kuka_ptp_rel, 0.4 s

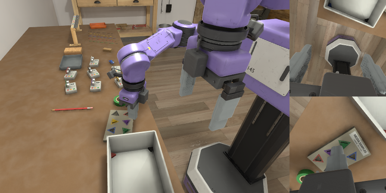R joints 95 6 88 47 56 113 49, 634 -53 96, 2 -3 -100, 71 71 -1, 0. L joints 147 11 32 67 9 -107 57, 562 168 300, 0 0 -100, 0 -100 0, 94. Torso joints 649. Camera 763 374 520, -29 -74 -61, -94 35 2

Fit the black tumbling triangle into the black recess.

R: PTP_REL {A1 1.69, A2 -7.28, A3 -0.50, A4 -6.25, A5 2.42, A6 0.35, A7 -14.86}
